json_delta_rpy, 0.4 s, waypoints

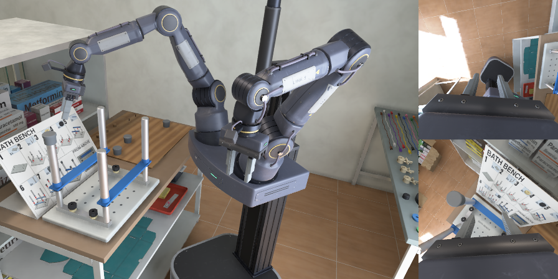R 606 -283 1097, 32 -2 -95, -12 -99 -2, 62. L 296 339 1138, 0 0 -100, 43 -90 0, 42. Base. Camera 765 898 1618, -48 -74 -47, -86 51 8

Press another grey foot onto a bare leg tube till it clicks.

{"right": {"position": {"x": -67.4, "y": -127.5, "z": -54.4}, "rotation": {"roll": 2.4, "pitch": 7.3, "yaw": -16.6}}, "left": {"position": {"x": 0.1, "y": -0.2, "z": 0.1}, "rotation": {"roll": 0.1, "pitch": 0.0, "yaw": 0.0}}}
